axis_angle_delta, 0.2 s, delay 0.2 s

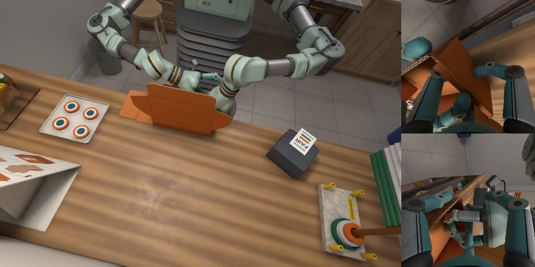R 475 81 80, -4 93 -38, 60 32 73, 67, tips 0 -42 144, 36 21 145, -35 22 144. L 526 76 19, 5 -21 -98, 1 98 -21, 5, tips 0 21 132, 3 -1 134, -8 -2 133. Base. Camera 958 58 633, -50 -1 -87, -20 97 11

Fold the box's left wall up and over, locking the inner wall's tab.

right position: 0.0 -0.1 -1.2; rotation: -0.26 0.96 0.09 0.2; gripper: 6.8; thumb: 0.0 0.0 0.0; index: 0.0 0.0 0.0; middle: -0.2 -0.1 0.1
left position: 0.0 0.0 -0.3; rotation: -0.37 0.90 0.21 0.2; gripper: 0.0; thumb: 0.0 -0.4 -0.2; index: -0.9 0.4 -0.6; middle: 0.9 0.2 -0.5
base: 0.0 0.0 0.0
